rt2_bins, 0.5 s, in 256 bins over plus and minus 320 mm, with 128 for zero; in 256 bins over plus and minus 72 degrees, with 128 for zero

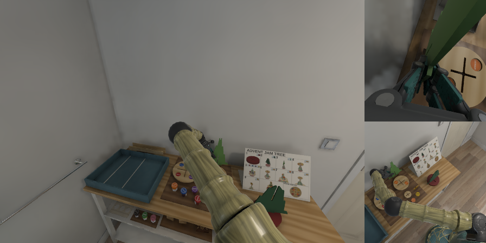R 766 -692 106, -39 -42 -82, -74 68 0, 5. Camera 132 -45 827, 81 -43 -40, -47 -88 0

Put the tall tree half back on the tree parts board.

0 128 128 142 128 128 128 255
